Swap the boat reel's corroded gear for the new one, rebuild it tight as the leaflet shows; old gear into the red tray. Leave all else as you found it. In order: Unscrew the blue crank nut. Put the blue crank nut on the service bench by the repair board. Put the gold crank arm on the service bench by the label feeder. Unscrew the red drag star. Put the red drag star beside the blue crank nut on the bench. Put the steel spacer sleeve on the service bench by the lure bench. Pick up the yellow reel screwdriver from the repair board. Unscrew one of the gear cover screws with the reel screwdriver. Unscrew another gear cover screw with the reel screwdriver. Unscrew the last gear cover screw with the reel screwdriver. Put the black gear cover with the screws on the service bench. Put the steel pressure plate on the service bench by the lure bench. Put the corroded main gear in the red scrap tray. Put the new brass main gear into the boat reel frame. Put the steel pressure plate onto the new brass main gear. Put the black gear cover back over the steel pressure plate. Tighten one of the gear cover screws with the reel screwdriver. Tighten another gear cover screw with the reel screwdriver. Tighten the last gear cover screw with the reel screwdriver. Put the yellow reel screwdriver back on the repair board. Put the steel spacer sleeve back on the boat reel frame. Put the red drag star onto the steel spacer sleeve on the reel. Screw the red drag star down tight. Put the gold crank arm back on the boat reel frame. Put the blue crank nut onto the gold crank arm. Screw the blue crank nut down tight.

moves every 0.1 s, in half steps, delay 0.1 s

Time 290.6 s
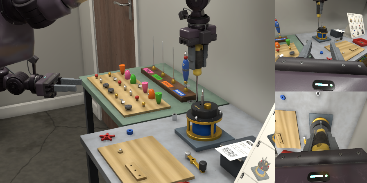C521 R541610596500600500586500552033e500521536 L443626611598499479479500402049e301606624

hold
R496498501
R496500501
R496502501
R496504499
R496506499
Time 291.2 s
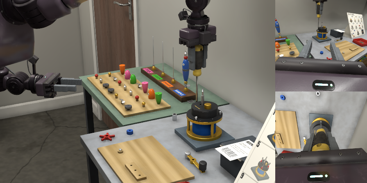C521 R540611596500600500586500551033e501522537 L443626611598499479479500402049e301606624

R496506499500526500500
R496504499500574500500
R496504497500606500500
R496506497502616500500
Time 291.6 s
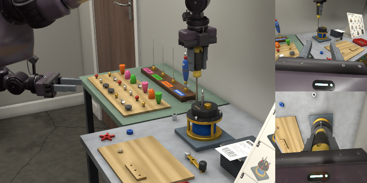C521 R540611596500600500598500518033e501524536 L443626611598499479479500402049e302606624

R496506497502618500500e504514499
R496506499500618500500
R496506499500620500500
R496508499500618500500
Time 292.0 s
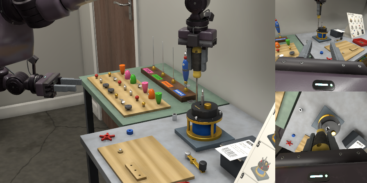C521 R540612596500600500576500435033e502527535 L443626611598499479479500402049e302606624

R496508499502618500500
R496508499502618500500e502512498
R496508499502600500500e502506502
R496508501500570500500e501502504
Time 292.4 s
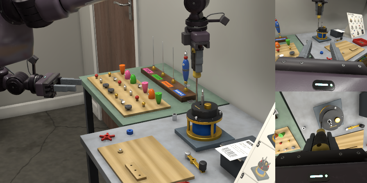C521 R540612596500600500499500400033e502529534 L443626611598499479479500402049e302606624

R498508502500548500500e501496506
R498508500500540500500e499494504
R498508500502538500500
R498508500502538500500
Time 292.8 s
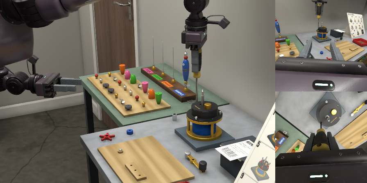C521 R540612596501600500462500407033e502528535 L443626611598499479479500402049e302606624

R498508500502558500500
R498508500502588500500e502504502
R498508500500592500500e499496504
R498508500500568500500e501502504
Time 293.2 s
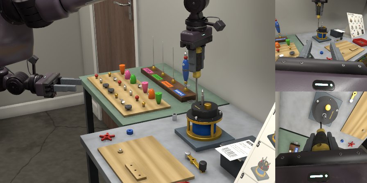C521 R540612596500600500421500438033e502528535 L443626611598499479479500402049e302606624

R498508500500546500500e502506502
R498508500502540500500e502506500
R498508500502540500500
R498508500502540500500
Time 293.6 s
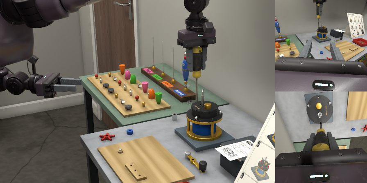C521 R540612597500600499405500468033e503529536 L443626611598499479479500402049e302606624

R498508500500556500500e500500502
R498508500500588500500e499498504
R498508500500592500500e500502500
R498508500502568500500e502506500
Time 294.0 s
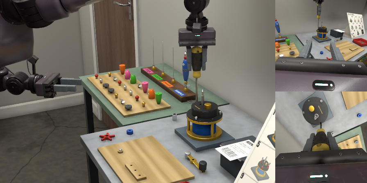C521 R540612597500600499401500514033e502529536 L443626611598499479479500402049e302606624

R498508498502548500500
R498508498502540500500
R498508500502538500500e500498502
R498508500500540500500e499492506
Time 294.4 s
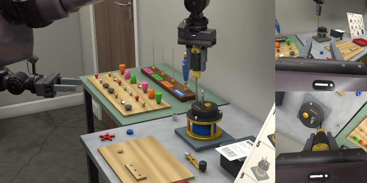C521 R540612597500600500417500556033e503529536 L443626611598499479479500402049e302606624

R498508500500558500500e501500504
R498508498502588500500e504510503
R498508498502592500500
R498508498502568500500
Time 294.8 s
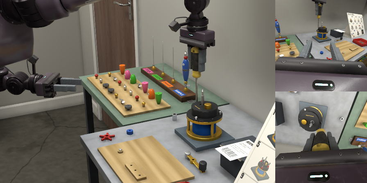C521 R540612597500600499456501590033e503529536 L443626611598499479479500402049e302606624

R498508498502548500500
R498508500500540500500
R498508500500540500500
R498508498502540500500
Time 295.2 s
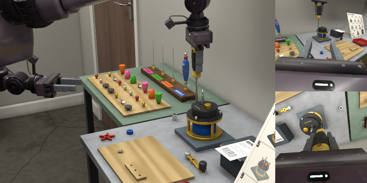C521 R540612597500600499492501600033e503531536 L443626611598499479479500402049e302606624

R498508498502530500500
hold
hold
hold
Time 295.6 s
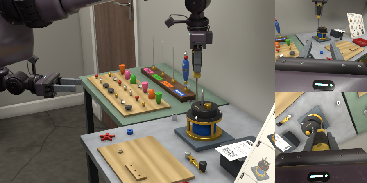C521 R540612597500600500509500600033e503531535 L443626611598499479479500402049e302606624

R498500500500500500500e499492504
R498492500500492500500e497484504
R496490499500452500500e495478503
R496490499500408500500e495480503
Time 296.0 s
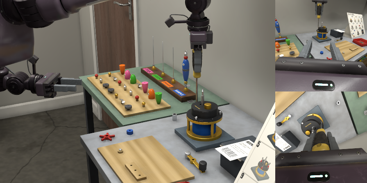C521 R541612597499600500502500600033e502528535 L443626611598500479479500402049e302606624

R494494501500390500500e497484507
R494496501500386500500
R496498499500386500500
R496498499500386500500e497486506
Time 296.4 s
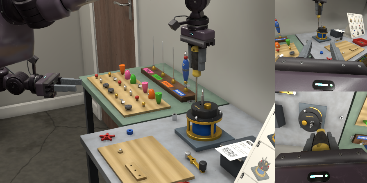C521 R540611597500600500436500577033e502526536 L443626611598499479479500402049e301606624

R496498499500386500500
R496496499500386498500
R496498499500386498500
R496496499500386500500
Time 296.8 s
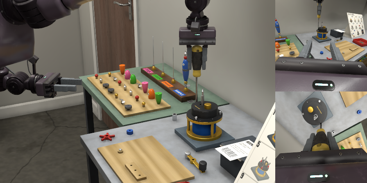C521 R540611597500600500400500500033e501524536 L443626611598499479479500402049e301606624

R496498499500386500500
R498498500500386498500
R496498497500384500500
R496496497500384500500e500498502
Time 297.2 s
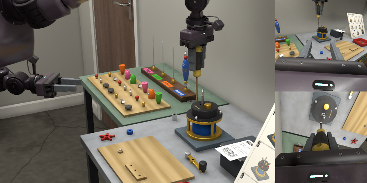C521 R540611596500600500444500417033e500521536 L443626611598499479479500402049e301606624

R498496500500386498500
R498498498500386500500e502504502
R496496499500386500500
R498498500500386500500e501502504
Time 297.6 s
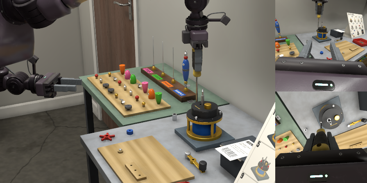C521 R540611596500600500528500404033e500521536 L443626611598499479479500402049e301606624

R498498500500384500500
R498498500500384500500e501502504
R498498500500386498500
R498500500500394500500
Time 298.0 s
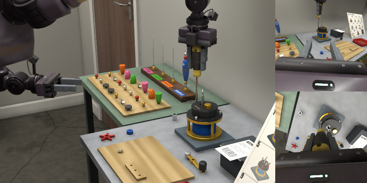C521 R540611596500600500587500450033e501522536 L443626611598499479479500402049e302606624

R496502499500434500500
R498506500500484500500e506516501
R496506499500544500500
R496506499500592500500
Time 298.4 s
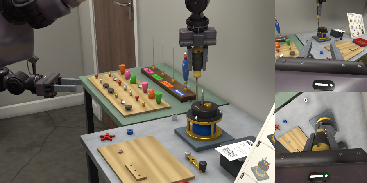C521 R540612596500600500600500492033e501523536 L443626611598499479479500402049e302605624

R496506499502612500500
R496508499502616500500e503514496
R496508499502618500500e502510500
R496508501500616500500e504514501
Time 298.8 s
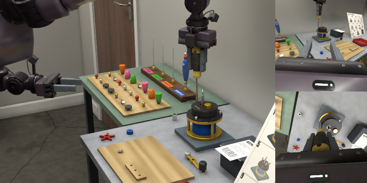C521 R540612596500600500562500421033e502526535 L443626611598499479479501402049e302606624

R496508501500616500500e504516499
R496508499502618500500e504516499
R496508499502618500500e503516496
R498508500502616500500e502512498
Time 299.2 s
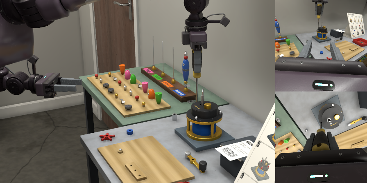C521 R540612596501600500479500402033e502529535 L443626611598499479479500402049e302606624

R498508500502616500500e502504502
R498508502500618500500e501502504
R498508502500616500500e502508502
R498508500502616500500e501502504
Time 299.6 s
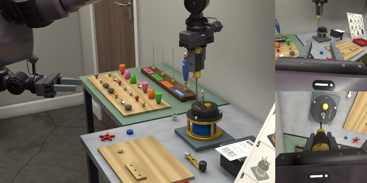C521 R540612597500600499412500453033e503529536 L443626611598499479479500402049e302606624

R498508500502616500500
R498508500502616500500e502508500
R498508500502616500500e500500500
R498508500502618500500e501500504
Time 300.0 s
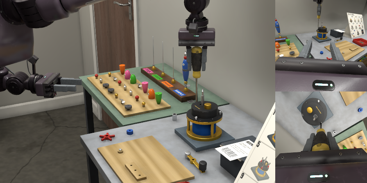C521 R540612597500600499404500527033e503529536 L443626611598499479479500402049e302606624

R498508500500618500500e502506502
R498510498500616500500e502512498
R498510498502616500500e503514496
R498510498502608500500
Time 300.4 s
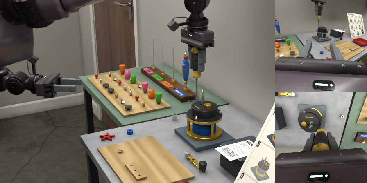C521 R540612597500600499459501591033e503529536 L443626611598499479479500402049e302606624

R498510498502568500500
R498510498502526500500
hold
hold
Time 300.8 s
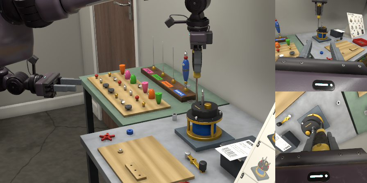C521 R540612596500600500510500600033e503531535 L443626611598499479479500402049e302606624

R498498500
R498490500500492500500e497484504
R496488499500452500500e495474505
R494490501500408498500e497482506
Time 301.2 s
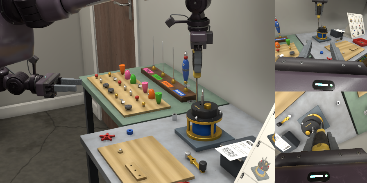C521 R541611597499600500502500600033e502528535 L444626611598500479479500402049e302606624

R494494501500390498500e497488504
R496496499500386500500
R496498499498386500500
R496498499498386500500e496482509
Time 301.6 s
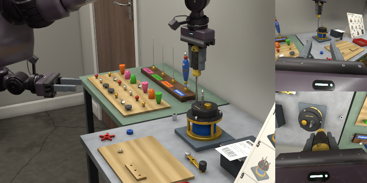C521 R540611597500600500428500569033e502526536 L443626611598499479479500402049e301606624

R496498501500386500500
R496496499500386500500
R494496497500384500500
R494496499500384500500
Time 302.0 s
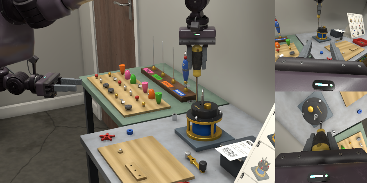C521 R540611597500600500401500490033e501523536 L443626611598499479479500402049e301606624

R496498499500386500500
R498498500500386500500
R498498498500386500500
R496498497500386500500e500498502
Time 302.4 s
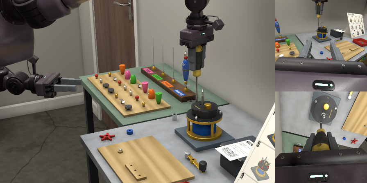C521 R540611596500600500444500417033e501521537 L443626611598499479479500402049e301606624

R496498497500386498500
R496498499500384498500
R498496500500384500500e501502504
R498496500500386500500
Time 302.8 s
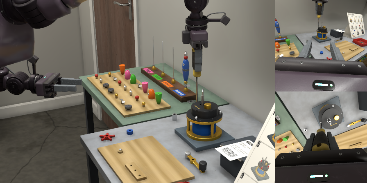C521 R540611596501600500528500404033e500521536 L443626611598499479479500402049e302606624

R498498498500386500500e502504502
R498496500500384500500
R498500500500386500500e503506505
R498502502500394500500
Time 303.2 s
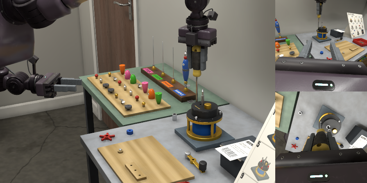C521 R540611596500600500587500450033e500521536 L443626611598499479479500402049e302606624

R498506500500434500500
R498506500500484500500
R496506499500544500500
R494506499500592500500
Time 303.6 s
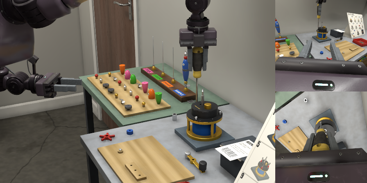C521 R540612596500600500600500492033e501522536 L443626611598499479479500402049e302605624

R496506499500612500500
R496508499502616500500
R496508499502616500500e503514496
R496508499502616500500e502508500
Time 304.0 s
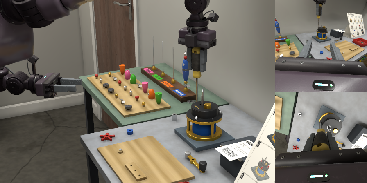C521 R540612596500600500562500421033e502526535 L443626611598499479479500402049e302606624

R496508499500618500500e502506502
R496508501500618500500
R496508501500616500500
R498508500502616500500
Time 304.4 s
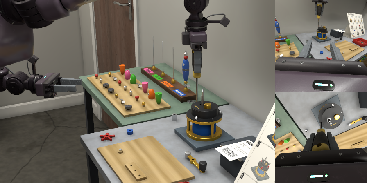C521 R540612596501600499479499402033e502528536 L443626611598499479479500402049e302606624

R498508500502618500500
R498508500502618500500e502508500
R498508500502616500500e500496502
R498508500502616500500e500500500
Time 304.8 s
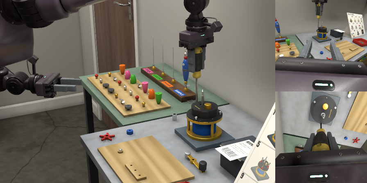C521 R540612597500600500412500453033e503529535 L443626611598499479479500402049e302606624

R498508500500616500500e502508502
R498508500500618500500e500502500
R498508500502618500500e500500500
R498508500502616500500e502506500
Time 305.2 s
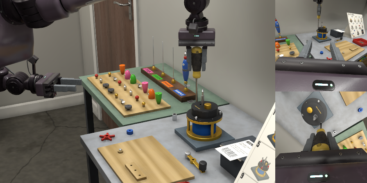C521 R540612597500600499404500527033e503529536 L443626611598499479479500402049e302606624

R498508498502616500500e502504502
R500508498502616500500e500504498
R498508498502616500500e502510498
R498508498500608500500
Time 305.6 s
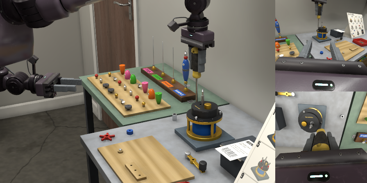C521 R540612597500600500469500595033e503529536 L443626611598499479479500402049e302606624

R498508498500570500500
R498508498502526500500
hold
hold
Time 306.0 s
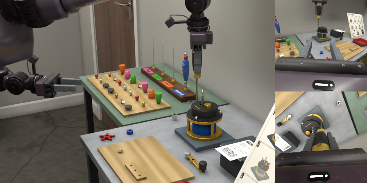C521 R540612597500600500509500600033e503530536 L443626611598499479479500402049e302606624

R498498500
R498490500500494500500
R496488501500452500500
R494490501500408498500e497486504
